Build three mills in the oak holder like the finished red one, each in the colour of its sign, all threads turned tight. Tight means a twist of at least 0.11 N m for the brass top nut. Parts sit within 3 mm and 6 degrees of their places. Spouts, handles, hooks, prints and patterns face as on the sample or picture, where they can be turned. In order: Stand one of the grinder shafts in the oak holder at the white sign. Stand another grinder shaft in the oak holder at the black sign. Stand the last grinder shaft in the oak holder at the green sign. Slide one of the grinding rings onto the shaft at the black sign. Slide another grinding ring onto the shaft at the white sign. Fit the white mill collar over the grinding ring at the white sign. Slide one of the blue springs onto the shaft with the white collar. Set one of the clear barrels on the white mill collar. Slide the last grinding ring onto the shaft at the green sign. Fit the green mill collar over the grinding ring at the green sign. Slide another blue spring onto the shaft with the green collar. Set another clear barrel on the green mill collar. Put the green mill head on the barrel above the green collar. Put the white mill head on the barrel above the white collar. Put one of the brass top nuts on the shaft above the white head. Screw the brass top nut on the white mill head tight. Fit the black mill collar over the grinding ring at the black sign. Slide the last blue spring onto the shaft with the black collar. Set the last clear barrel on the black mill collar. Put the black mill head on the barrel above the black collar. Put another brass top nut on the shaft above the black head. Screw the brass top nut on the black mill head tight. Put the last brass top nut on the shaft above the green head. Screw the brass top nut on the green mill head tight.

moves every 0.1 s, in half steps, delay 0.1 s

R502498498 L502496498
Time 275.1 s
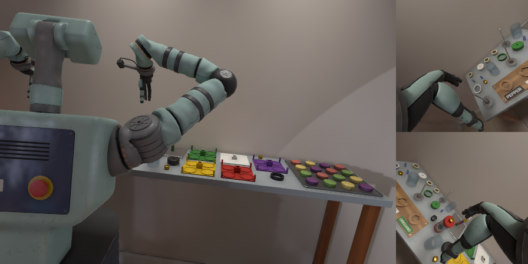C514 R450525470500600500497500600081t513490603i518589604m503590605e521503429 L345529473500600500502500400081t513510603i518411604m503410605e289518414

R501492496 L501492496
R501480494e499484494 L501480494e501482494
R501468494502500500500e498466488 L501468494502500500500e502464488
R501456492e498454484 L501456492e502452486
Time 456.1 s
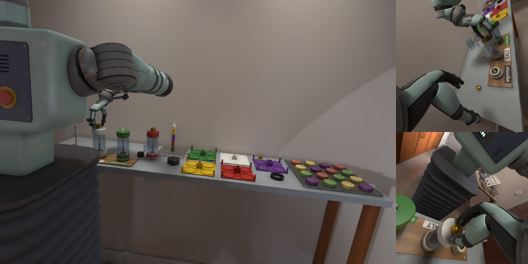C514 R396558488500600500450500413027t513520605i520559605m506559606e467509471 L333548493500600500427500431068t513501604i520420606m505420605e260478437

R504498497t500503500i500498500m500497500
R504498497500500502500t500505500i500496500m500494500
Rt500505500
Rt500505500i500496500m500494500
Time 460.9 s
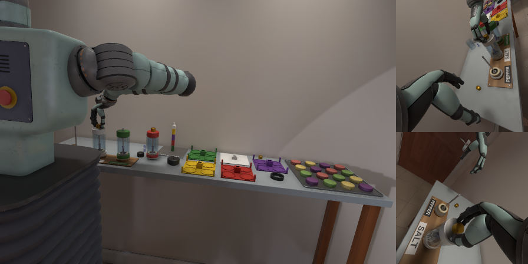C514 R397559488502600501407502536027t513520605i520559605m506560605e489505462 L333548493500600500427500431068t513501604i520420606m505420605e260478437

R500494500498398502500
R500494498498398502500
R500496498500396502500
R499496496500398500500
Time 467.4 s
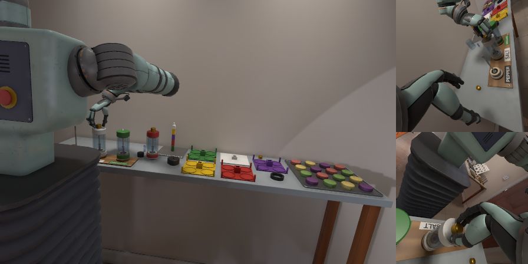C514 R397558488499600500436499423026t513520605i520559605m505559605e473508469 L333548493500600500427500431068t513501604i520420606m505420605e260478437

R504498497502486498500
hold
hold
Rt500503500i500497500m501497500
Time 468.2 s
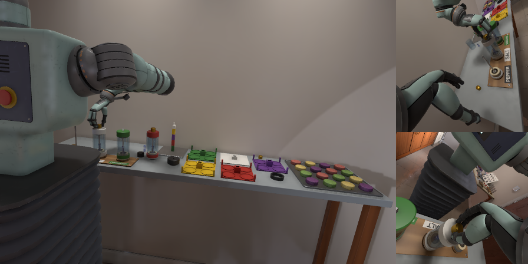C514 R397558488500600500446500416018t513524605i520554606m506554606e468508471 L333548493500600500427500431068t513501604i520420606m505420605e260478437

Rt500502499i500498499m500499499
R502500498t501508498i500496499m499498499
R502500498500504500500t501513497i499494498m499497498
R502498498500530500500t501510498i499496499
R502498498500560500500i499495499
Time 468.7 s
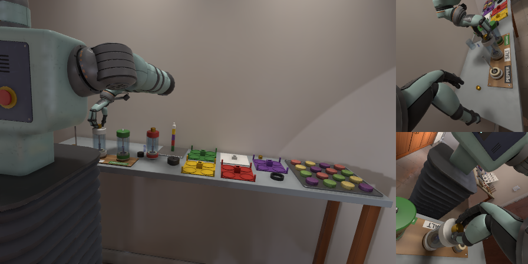C514 R397559488500600500442500418016t513525604i520553606m505554605e470508470 L333548493500600500427500431068t513501604i520420606m505420605e260478437

R504498497500582500500
R504498497502596500500m500496499
R504498497502602502500t502510497i499494498m500495498
R502498498500602502500t502511497i499493498
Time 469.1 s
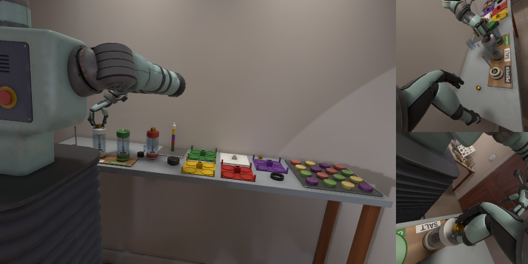C514 R397559488501600500408501461015t512526604i520553606m505554605e481508466 L333548493500600500427500431068t513501604i520420606m505420605e260478437

R502498498500602502500
R502500498500602500500
R499498496500602500500
R500498498502602500500
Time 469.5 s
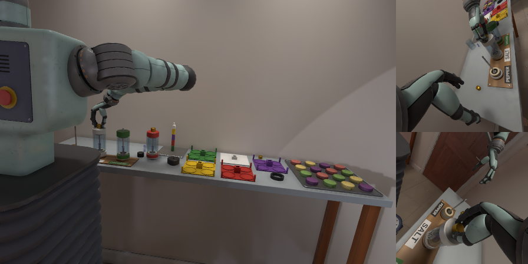C514 R397559488501600500407501536014t512526604i521553606m505553605e489501462 L333548493500600500427500431068t513501604i520420606m505420605e260478437

R502498500502604502500
R502498500502604502500
R502498500502604500500
R500498500502602498500
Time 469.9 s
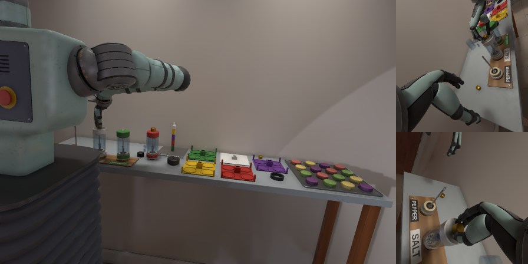C514 R397559488499600499459501591014t512526604i521553606m505553605e481503466 L333548493500600500427500431068t513501604i520420606m505420605e260478437

R500498500502590498500
R502498500502572498500
R504496497500544498500
R504496497500516498500t503509498i499495498m500497499
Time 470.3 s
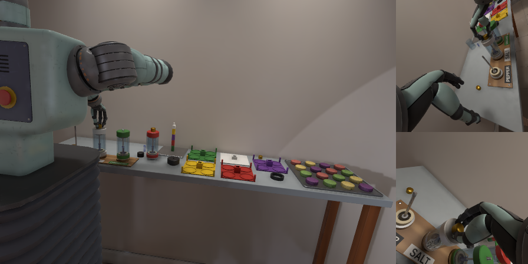C514 R397559488499600500528500596014t512526604i521552606m505553605e462495473 L333548493500600500427500431068t513501604i520420606m505420605e260478437

Rt501503500i499498500m500499500
Rt500499500i500501500m500501500
Rt500499500i500501500m500501500
Rt500498500i500502500m500502500
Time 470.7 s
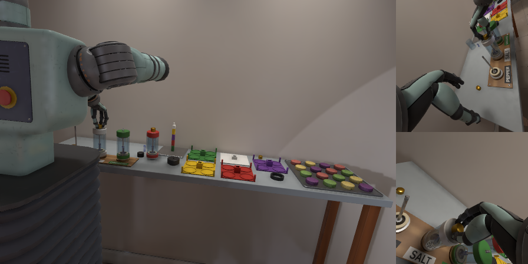C514 R397559489500600500531500595017t512524605i521554606m505554605e462495474 L333548493500600500427500431068t513501604i520420606m505420605e260478437

Rt500498500i500503500m500503500
Rt500496500i500504500m500504500
Rm500502500
hold
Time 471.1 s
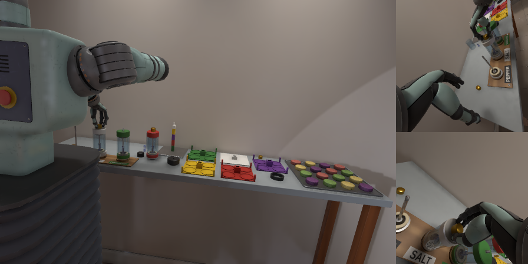C514 R397559489500600500531500595022t512522605i521556606m505557605e462495474 L333548493500600500427500431068t513501604i520420606m505420605e260478437

Ri500501500
Rt501500500i500502500m500501500
hold
Ri499501500
hold
R502498498500496500500
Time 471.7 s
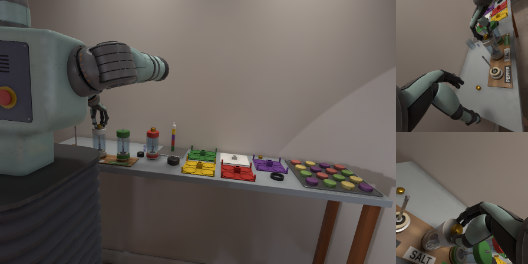C514 R397559489500600500531500595027t512520605i520560606m505559605e462495474 L333548493500600500427500431068t513501604i520420606m505420605e260478437

R502498498500470500500
R502498498500442500500
R504498497500422500500
R504498497500408500500e586536464
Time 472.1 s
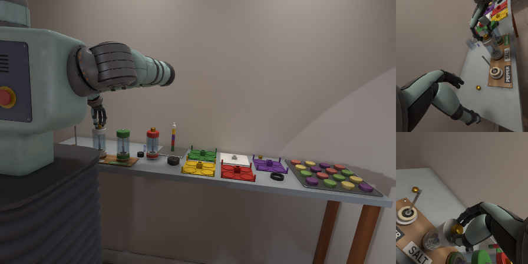C514 R397559489501600500501500600027t512520605i520560606m505559605e468499472 L333548493500600500427500431068t513501604i520420606m505420605e260478437

R504498497500402502500
R502496498500400502500
R500496498500400502500
R500498498498400500500
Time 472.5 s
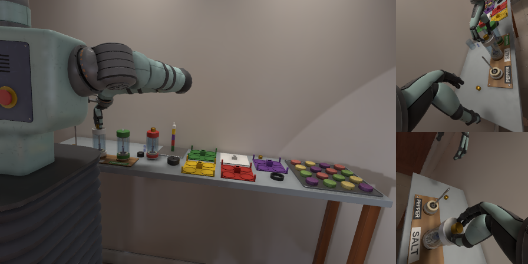C514 R397559488501600500427501568027t512520605i520559606m505559605e487504463 L333548493500600500427500431068t513501604i520420606m505420605e260478437

R502496498498402502500
R502494500498404502500
R500496500500402502500
R498496500500400502500
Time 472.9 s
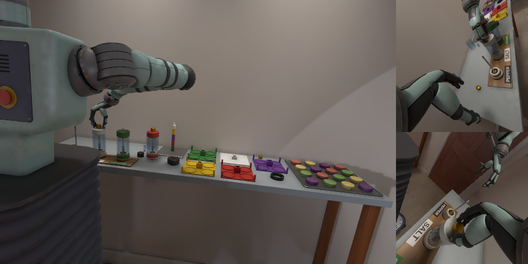C514 R397559488501600500400501500027t512520605i520559606m505559605e487502463 L333548493500600500427500431068t513501604i520420606m505420605e260478437

R500496498498400502500
R499496496498402500500
R499496496500414500500
R499496496500430500500
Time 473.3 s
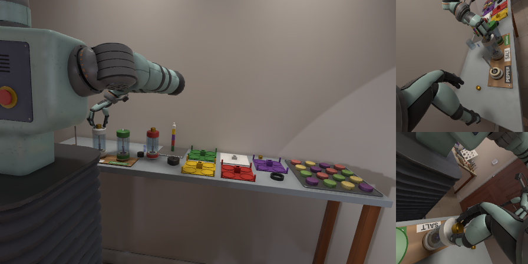C514 R397559489500600500424500435027t512520605i520559606m505559605e475507469 L333548493500600500427500431068t513501604i520420606m505420605e260478437

R501496496500458500500
hold
hold
hold
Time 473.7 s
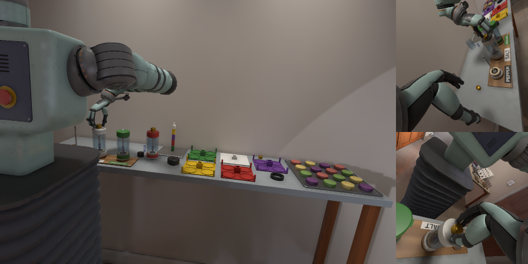C514 R397558488500600500438500422027t512520605i520559606m505559605e471507470 L333548493500600500427500431068t513501604i520420606m505420605e260478437

R502498498t500503500i500496500m500498500
R500500498502500500500t500506500i500494500m500495500
Ri500493500
Rt500505500i500493500m500495500
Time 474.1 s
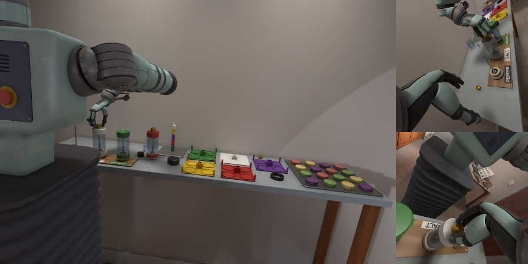C514 R397559488500600500438500422020t512523605i520556606m505556605e470507470 L333548493500600500427500431068t513501604i520420606m505420605e260478437

Rt501500500i500498499m500495500
Ri500499499m500495500
Rt501505499i500495499m500499500
R502498498500506500500t501511497i499493499m500499499
R502498498500528500500t500512497
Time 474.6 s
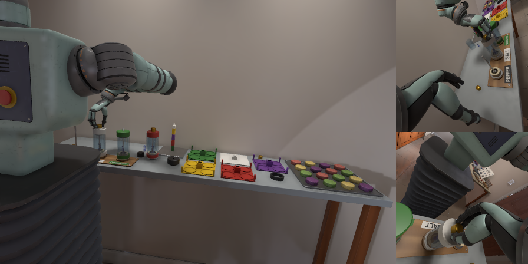C514 R397559488500600500437500422017t513523605i520553606m505552606e471507470 L333548493500600500427500431068t513501604i520420606m505420605e260478437

R504498497500556500500i499494498m500498498
R504498497500578500500m500497498
R504498497502590500500t503510498i499493498m500496498
R502498498502594502500t504511497
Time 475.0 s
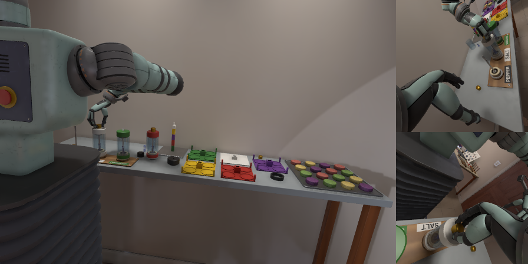C514 R397559488501600500413501451015t511525604i521552606m505553605e479507467 L333548493500600500427500431068t513501604i520420606m505420605e260478437

R502498498500596502500t504512497i498493498m500495499
R502498498500596502500t504513496i498492497m500495498
R502498498500596500500
R502500498500594500500
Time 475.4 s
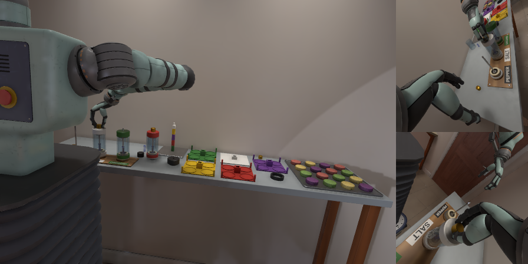C514 R397559488501600500404501530014t512525604i520552606m505553605e488499463 L333548493500600500427500431068t513501604i520420606m505420605e260478437

R500498498502596502500
R500498500502598502500
R502498500502598500500
R502498500502598500500
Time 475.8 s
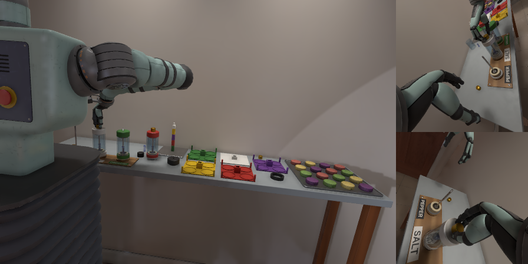C514 R397559488500600499448500586014t512525604i520552605m505552605e481501466 L333548493500600500427500431068t513501604i520420606m505420605e260478437

R500498500502596500500
R500498500502584498500
R502496498502568498500
R504496497500540498500
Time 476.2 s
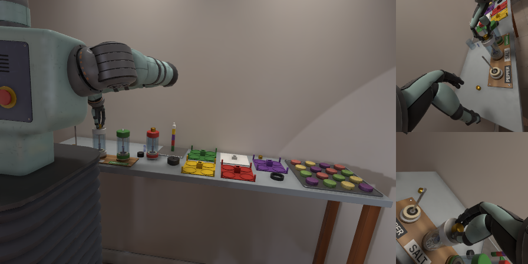C514 R397559488499600501512500599014t512525604i520552605m505552605e465497473 L333548493500600500427500431068t513501604i520420606m505420605e260478437

R504498499500516498500t503510498i499494499m500497499
Rt501503499i500498499m500499499
Rt500499500i500501500m500501500
R502498498t500499500m500501500
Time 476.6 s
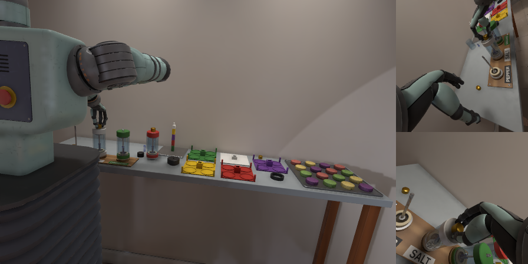C514 R397559488500600501524499597015t512525605i521552606m505553605e463495473 L333548493500600500427500431068t513501604i520420606m505420605e260478437

Rt500499500i500502500m500502500
Rt500498500i500503500m500503500
Rt500496500i500506500m500505500
Rt501495500i499505500
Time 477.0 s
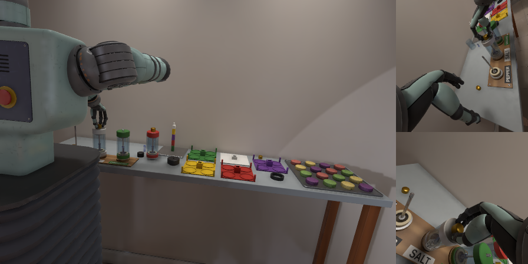C514 R397559489500600501524499597020t512522605i521555606m505555605e463495473 L333548493500600500427500431068t513501604i520420606m505420605e260478437

Rt501497500
Rt501499500
hold
hold
R502496498500494500500
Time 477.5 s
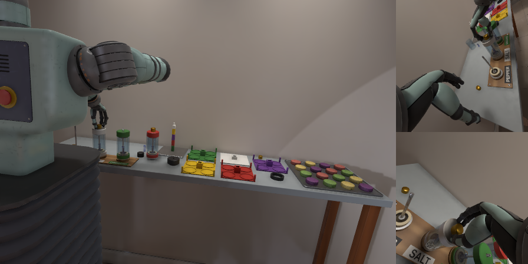C514 R397559489500600501524499597028t513519605i520559606m505559605e463495473 L333548493500600500427500431068t513501604i520420606m505420605e260478437

R502496498500468500500
R501498496500438500500
R503498496500416500500e581534471
R504498497500402500500
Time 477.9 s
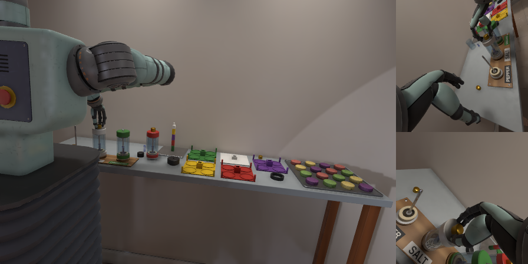C514 R397559488500600500500500600028t513519605i520560606m505559605e470500471 L333548493500600500427500431068t513501604i520420606m505420605e260478437

R502498498500394500500
R502496498500394500500
R502496498498396502500
R500496498498398502500
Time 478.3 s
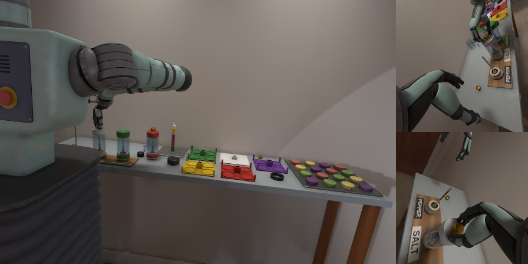C514 R397559488502600500431501572028t513519605i520560606m505559605e486502464 L333548493500600500427500431068t513501604i520420606m505420605e260478437

R500496500498400502500
R500496502498400502500
R500496500498398502500
R500494498500396502500
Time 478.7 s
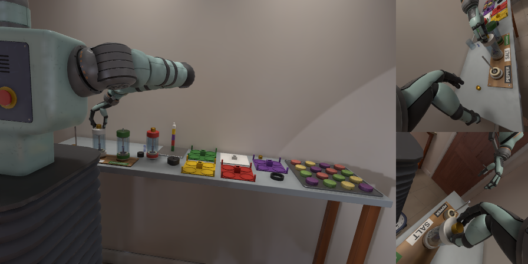C514 R397559488501600500400501504028t513519605i520560606m505559605e486500464 L333548493500600500427500431068t513501604i520420606m505420605e260478437

R499494496500404502500
R499496496500418500500
R499498496500448500500
hold
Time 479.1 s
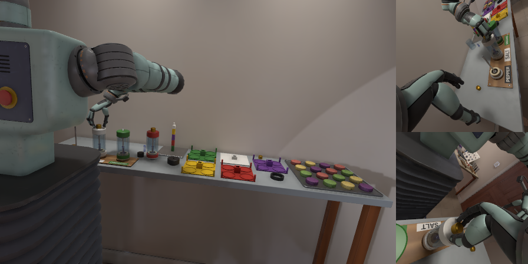C514 R397559489500600500425500434028t513519605i520560606m505559605e474506469 L333548493500600500427500431068t513501604i520420606m505420605e260478437

hold
hold
hold
Rt500503500i500497500m500499501
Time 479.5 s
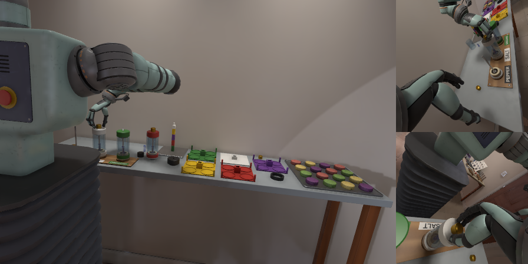C514 R397559488500600500427500431028t513519605i520560606m505559605e474506469 L333548493500600500427500431068t513501604i520420606m505420605e260478437

R502498498500500498500t500506500i500494500m500496501
hold
Rt500505500i500494500m500494500
Rt500505500i500494500m500494500
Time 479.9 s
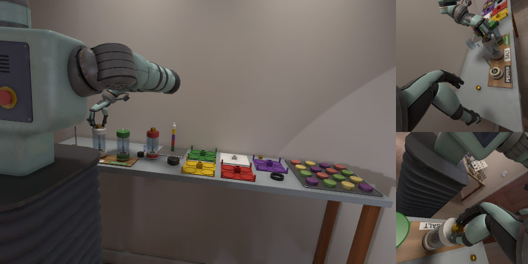C514 R397559488501600500427501431019t513524605i520555606m505556606e474506470 L333548493500600500427500431068t513501604i520420606m505420605e260478437

Rt500500499i500499500m500494500
Rt500503499i500497499m500498499
R502498498500504500500t501509497i499495498m500497498
R502498498500530500500t501512497
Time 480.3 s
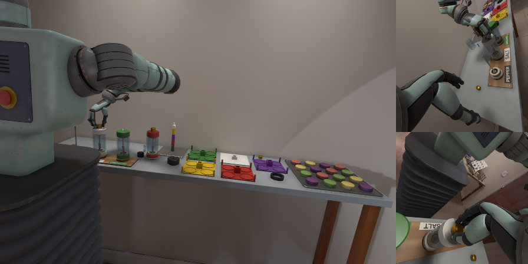C514 R397559488501600500427501432017t513523605i520553606m505552606e474506469 L333548493500600500427500431068t513501604i520420606m505420605e260478437

R502498498500560500500m500497498
R504498497502582500500m500496498
R504498497502594500500t502511497i499494498m500495498
R504496497502600502500t502512497i499493498m500494498
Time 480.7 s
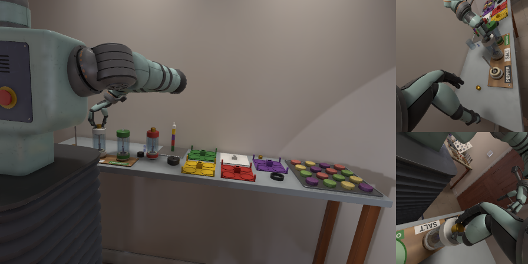C514 R397559488502600500406502465015t512525604i520553606m505553605e481505466 L333548493500600500427500431068t513501604i520420606m505420605e260478437

R502498498502600502500
R499498496500596502500
R499498496500594502500
R502498498500596500500
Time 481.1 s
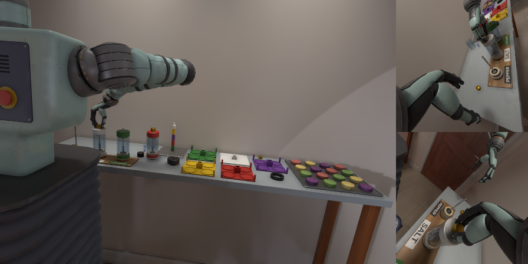C514 R397559488501600500408501538014t512525604i521552605m506553605e487496463 L333548493500600500427500431068t513501604i520420606m505420605e260478437

R502496500502598500500
R500496500504592501500t503513497
R500496500504578499500
R502496498502548500500
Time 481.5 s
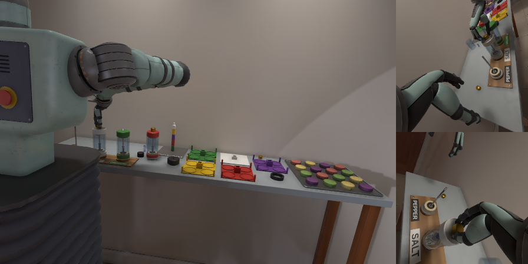C514 R397559488500600500455500589015t512525604i521552605m506553605e481498467 L333548493500600500427500431068t513501604i520420606m505420605e260478437

R502496498500520500500t503511497i498494498
Rt501504499i499498499m500498499
R504498497500500498500t500499500i500501500m500501500
Rt500499500
